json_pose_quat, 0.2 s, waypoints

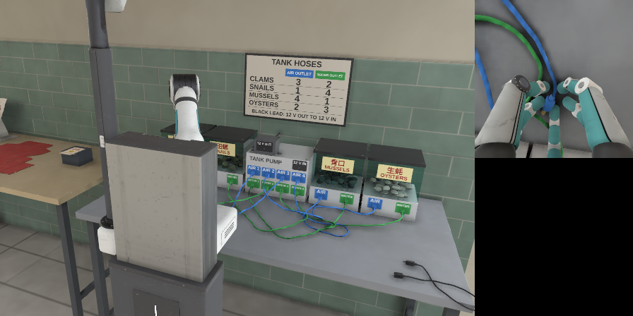R 543 296 14, 0 0 -100, 62 78 0, 32, tips 0 -25 146, 22 -7 146, 14 19 145, -13 20 145, -22 -8 146. Base. Camera -838 -469 751, 88 32 -34, 35 -94 2
{"arm": {"position": [0.543, 0.296, 0.014], "rotation": [0.001, -0.328, -0.945, 0.001], "gripper": 0.032, "thumb": [0.000, -0.025, 0.146], "index": [0.022, -0.007, 0.146], "middle": [0.014, 0.019, 0.145], "ring": [-0.013, 0.020, 0.145], "little": [-0.022, -0.008, 0.146]}, "base": [0.000, 0.000, 0.000]}

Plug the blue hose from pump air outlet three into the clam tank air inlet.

{"arm": {"position": [0.543, 0.296, 0.012], "rotation": [0.002, -0.330, -0.944, 0.001], "gripper": 0.022, "thumb": [0.000, -0.018, 0.147], "index": [0.015, -0.005, 0.147], "middle": [0.010, 0.014, 0.147], "ring": [-0.010, 0.014, 0.147], "little": [-0.027, -0.009, 0.146]}}
